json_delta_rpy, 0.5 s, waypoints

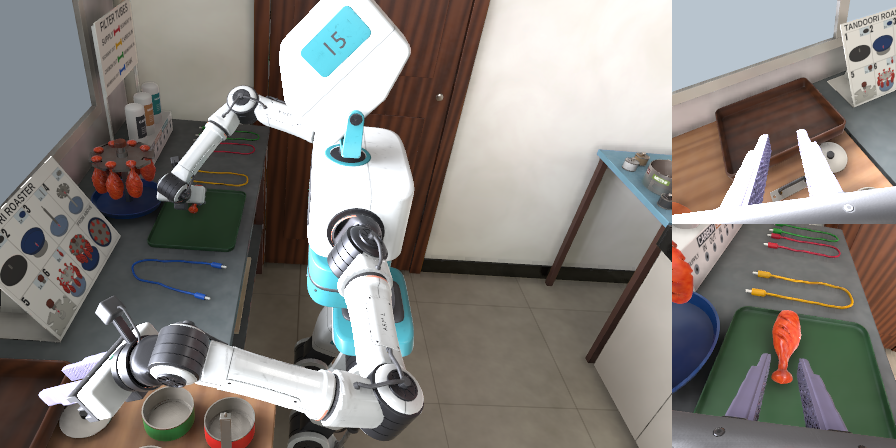R 510 -364 875, 0 -76 -65, -100 -1 0, 35. L 494 517 1127, 76 -24 -60, -30 -95 0, 35. Base. Camera 161 998 1793, -7 -81 -58, -100 1 10

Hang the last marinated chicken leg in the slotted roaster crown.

{"right": {"position": {"x": -0.5, "y": 0.1, "z": -32.5}, "rotation": {"roll": 0.0, "pitch": 0.0, "yaw": -0.4}}, "left": {"position": {"x": -0.2, "y": 0.1, "z": 0.1}}}
